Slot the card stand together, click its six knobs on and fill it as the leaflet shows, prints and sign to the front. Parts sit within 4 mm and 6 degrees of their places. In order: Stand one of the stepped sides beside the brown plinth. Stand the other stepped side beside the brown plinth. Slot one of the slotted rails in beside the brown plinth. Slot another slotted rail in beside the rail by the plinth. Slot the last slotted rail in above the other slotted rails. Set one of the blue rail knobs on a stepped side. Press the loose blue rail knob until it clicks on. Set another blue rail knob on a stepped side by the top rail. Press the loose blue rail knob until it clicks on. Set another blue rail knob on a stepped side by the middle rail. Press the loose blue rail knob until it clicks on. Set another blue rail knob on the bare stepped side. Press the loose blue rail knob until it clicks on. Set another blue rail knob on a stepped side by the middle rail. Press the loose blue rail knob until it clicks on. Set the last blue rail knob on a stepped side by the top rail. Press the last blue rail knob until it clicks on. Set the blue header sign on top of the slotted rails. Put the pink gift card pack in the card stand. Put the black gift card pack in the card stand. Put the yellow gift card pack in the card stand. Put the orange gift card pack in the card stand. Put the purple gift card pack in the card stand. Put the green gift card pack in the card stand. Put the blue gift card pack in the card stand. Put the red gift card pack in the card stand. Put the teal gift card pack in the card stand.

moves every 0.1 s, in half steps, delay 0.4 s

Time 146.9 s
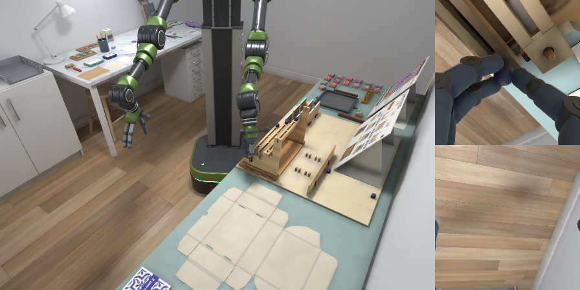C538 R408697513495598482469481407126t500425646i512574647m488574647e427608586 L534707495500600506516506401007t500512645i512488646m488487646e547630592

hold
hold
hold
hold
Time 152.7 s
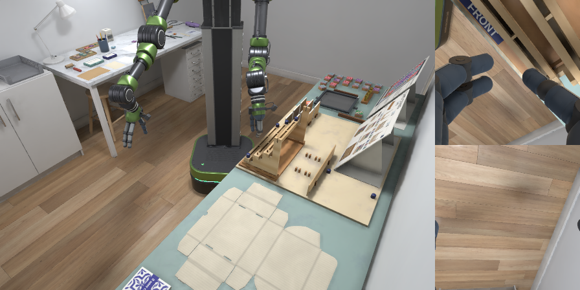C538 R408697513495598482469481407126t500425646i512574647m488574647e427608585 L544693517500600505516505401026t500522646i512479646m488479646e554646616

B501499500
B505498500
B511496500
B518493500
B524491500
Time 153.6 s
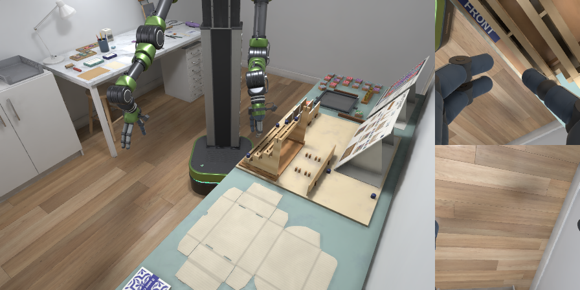C538 R406696510495598481469481407126t500425646i512574647m488574647e425607581 L543693514500600506516506401026t500522646i512479646m488479646e552646613

B546482500
B549481500
B552480499
B554479499
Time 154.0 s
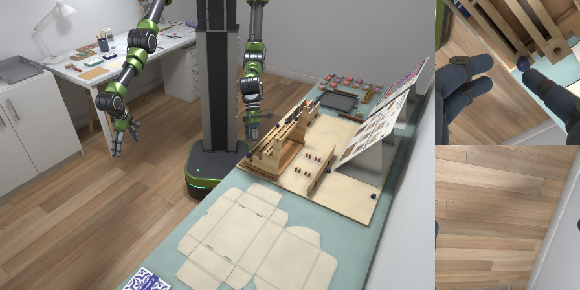C538 R399697496495598482469481407126t500425646i512574647m488574647e418607568 L536693499500600506516506401026t500522646i512479646m488479646e545646599

B555478500
B555478500
B555479500
B554480499
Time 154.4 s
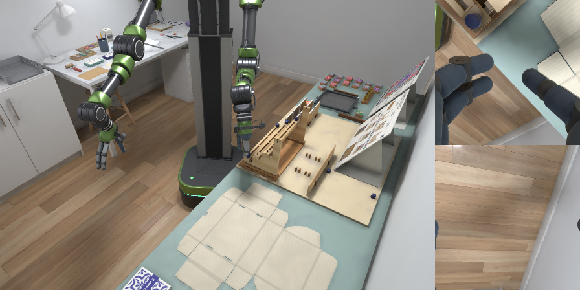C538 R389697476495598482469481407126t500425646i512574647m488574647e408607548 L526693480500600506516506401026t500522646i512479646m488479646e535646579

B552480499
B550480500
B547481500
B543483500
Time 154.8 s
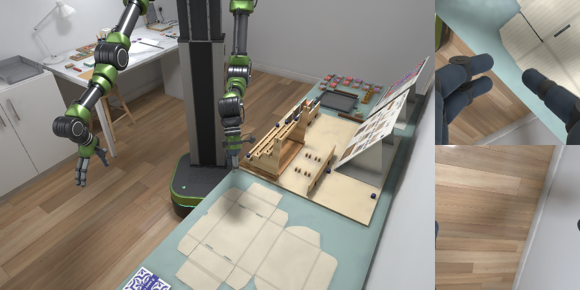C538 R377697454495598482469481407126t500425646i512574647m488574647e397608526 L514693457500600506516506401026t500522646i512479646m488479646e523646557

B539485499
B535487500
B530489500
B524491500
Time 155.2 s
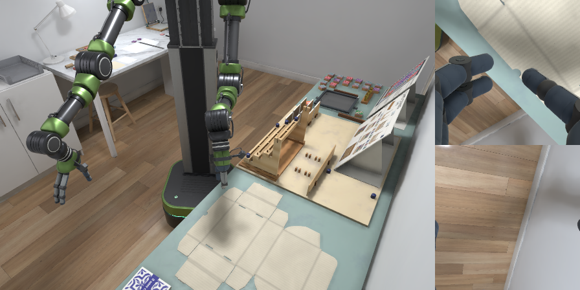C538 R367697433495598482468481407126t500425646i512574647m488574647e386608506 L504693436500600506515506401026t500522646i512479646m488479646e513646536

B518493499
B512495500
B506497500
hold
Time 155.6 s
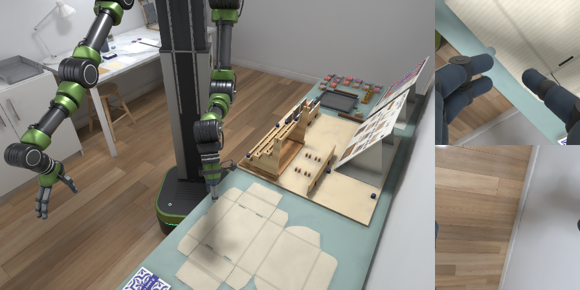C538 R359697419495598482468481407126t500425646i512574647m488574647e379608491 L496693422500600506515506401026t500522646i512479646m488479646e506646522

hold
hold
hold
hold
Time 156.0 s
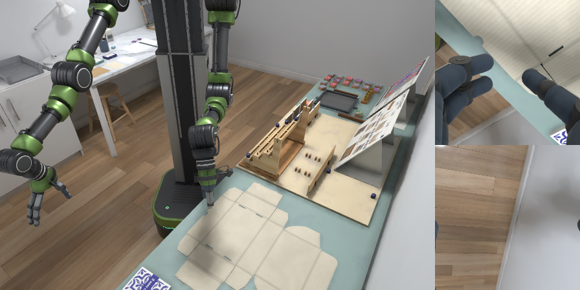C538 R356697413495598482468481407126t500425646i512574647m488574647e376608486 L493693416500600506515506401026t500522646i512479646m488479646e503646517

hold
hold
hold
L506496504500498500500t500501500i500499500m500499500
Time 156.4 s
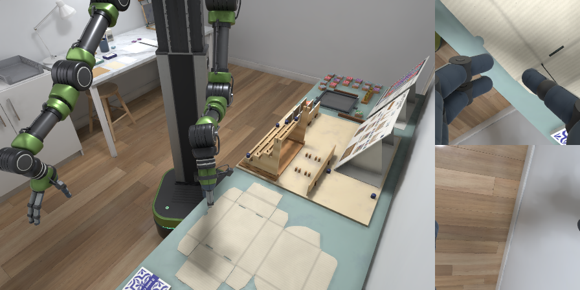C538 R356697414495598482468481407126t500425646i512574647m488574647e376608486 L493693417500600506515506401026t500522646i512479646m488479646e503646516

L527490508500488500500m500498500
L551482514500476500500
L578484522498464500500t500501500i500499500m500499500
L597490528498456500500
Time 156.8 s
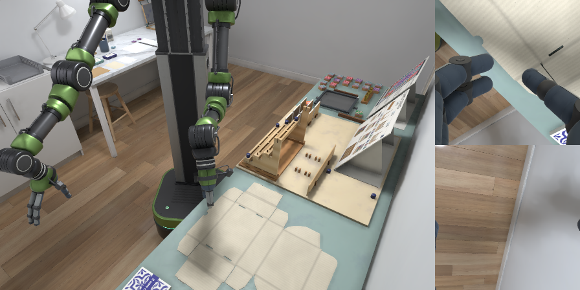C538 R356697414495598482468481407126t500425646i512574647m488574647e376608486 L493693417500600506515506401026t500522646i512479646m488479646e503646516

L607500532498450500500
L611506531498448500500
L611510533500448498500
L611510533500448498500
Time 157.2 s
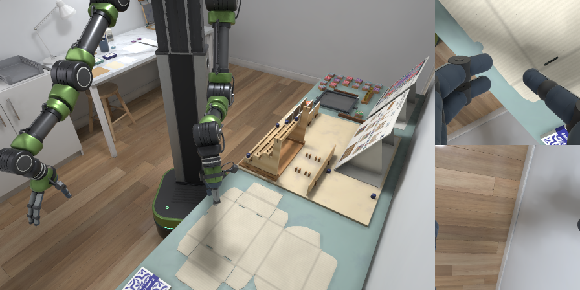C538 R356697414495598482468481407126t500425646i512574647m488574647e376608486 L499691418499600506525506403028t500523646i512478647m488477647e504646518

L609510535500448498500
L607510538500448498500
L607510540500450498500
L606510542500450498500
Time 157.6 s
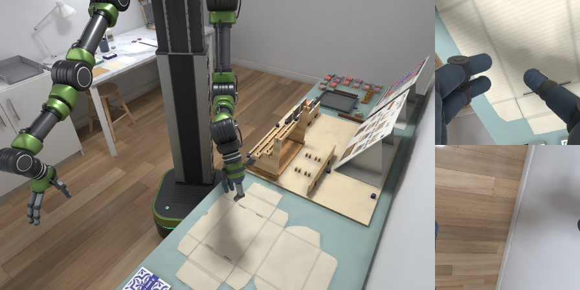C538 R356697414495598482468481407126t500425646i512574647m488574647e376608486 L516692423498600504550505414029t500524646i512478647m488477647e508648521

L604510544498448498500
L604512546498448498500
L602512546500448498500
L602512550500448498500
